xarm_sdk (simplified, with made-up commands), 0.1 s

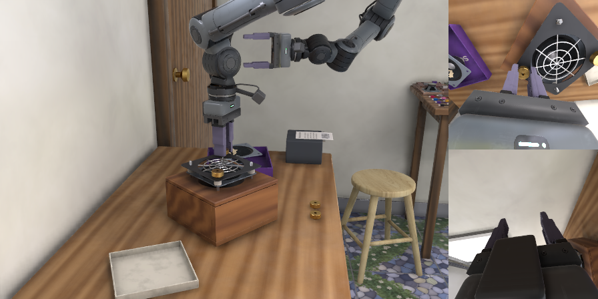R 505 -99 345, 95 33 0, 0 0 -100, 70. L 496 216 153, 0 0 -100, 23 97 0, 23. Base. Camera 219 1211 508, 25 -91 -33, -97 -26 -2
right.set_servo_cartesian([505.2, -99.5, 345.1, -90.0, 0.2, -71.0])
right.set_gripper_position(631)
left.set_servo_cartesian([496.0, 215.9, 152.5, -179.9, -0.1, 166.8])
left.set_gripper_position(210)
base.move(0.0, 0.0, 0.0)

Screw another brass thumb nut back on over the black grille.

right.set_servo_cartesian([505.2, -99.2, 345.1, -90.0, 0.2, -71.0])
left.set_servo_cartesian([496.0, 215.8, 152.6, -179.9, -0.1, 139.8])
left.set_gripper_position(0)
